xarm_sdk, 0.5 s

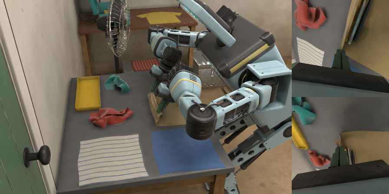R 461 -103 826, 46 0 -89, -89 0 -46, 2. L 467 88 826, 47 1 -88, -88 0 -47, 2. Base. Camera 692 1115 1554, -13 -84 -53, -99 17 -2
right.set_servo_cartesian([461.0, -102.9, 826.1, -152.6, -0.1, -89.9])
right.set_gripper_position(14)
left.set_servo_cartesian([467.2, 88.1, 826.2, -151.9, 0.3, -89.6])
left.set_gripper_position(15)
base.move(0.0, 0.0, 0.0)

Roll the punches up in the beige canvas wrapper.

right.set_servo_cartesian([439.7, -103.6, 822.9, -152.6, -0.4, -89.9])
right.set_gripper_position(22)
left.set_servo_cartesian([446.9, 88.0, 823.2, -151.9, 0.4, -89.6])
left.set_gripper_position(22)
